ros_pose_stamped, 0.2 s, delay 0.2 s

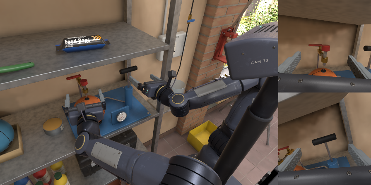R 412 21 1245, 100 5 -2, 4 -97 -23, 110. L 432 277 1232, 96 -26 9, -26 -97 0, 110. Camera -113 394 1650, 66 -45 -60, -54 -84 4
right_pose: {position: {x: 0.4116, y: 0.0212, z: 1.2445}, orientation: {x: -0.711, y: 0.067, z: -0.693, w: 0.098}}
right_gripper: {position: 0.1100}
left_pose: {position: {x: 0.4321, y: 0.2771, z: 1.2322}, orientation: {x: 0.670, y: -0.087, z: 0.731, w: 0.096}}
left_gripper: {position: 0.1100}

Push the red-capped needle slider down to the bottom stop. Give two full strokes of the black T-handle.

right_pose: {position: {x: 0.4510, y: 0.0308, z: 1.2339}, orientation: {x: -0.735, y: 0.007, z: -0.678, w: 0.010}}
left_pose: {position: {x: 0.4323, y: 0.2772, z: 1.2321}, orientation: {x: 0.670, y: -0.088, z: 0.731, w: 0.096}}
